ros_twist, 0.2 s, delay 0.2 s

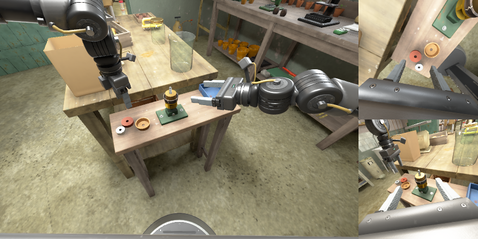R 517 -70 192, 48 82 -31, 87 -50 0, 87. L 538 216 132, 0 -1 -100, -73 -68 0, 63. Camera 127 2 495, 66 1 -76, 1 -100 0

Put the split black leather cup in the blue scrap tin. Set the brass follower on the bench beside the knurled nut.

right_twist: {linear: {x: 0.075, y: 0.119, z: -0.100}, angular: {x: 0.00, y: 0.00, z: 0.00}}
right_gripper: {position: 0.087}
left_twist: {linear: {x: 0.066, y: -0.262, z: 0.047}, angular: {x: 0.01, y: 0.00, z: 0.41}}
left_gripper: {position: 0.063}
